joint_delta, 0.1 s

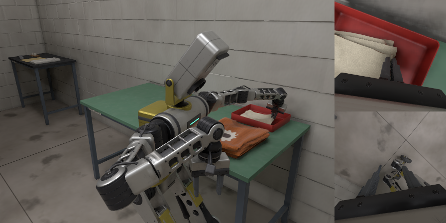R joints 95 71 -69 132 -70 108 -66, 297 -260 987, 0 0 -100, -76 -64 0, 59. L joints 65 77 -67 29 64 -72 42, 264 829 839, -17 43 -89, 98 -2 -20, 4. Torso joints 329. Base. Camera 563 -862 1506, -52 77 -36, 83 55 -2

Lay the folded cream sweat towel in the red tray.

L506510502518493491509496 B500500500
